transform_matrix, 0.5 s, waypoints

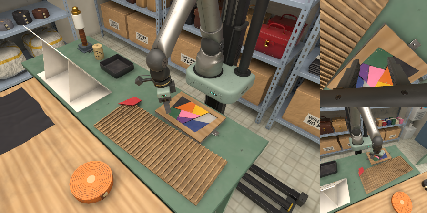R 469 93 834, -12 12 -99, -68 -73 0, 51. Base. Camera 959 547 1481, -50 -51 -70, -70 71 -2
matrix: 0.720 -0.683 -0.124 0.469 -0.672 -0.731 0.119 0.093 -0.172 -0.003 -0.985 0.834; gripper: 0.051
base: 0.000 0.000 0.000

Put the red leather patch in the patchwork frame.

matrix: 0.905 -0.293 0.309 0.511 -0.277 -0.956 -0.095 -0.055 0.324 0.000 -0.946 0.834; gripper: 0.065
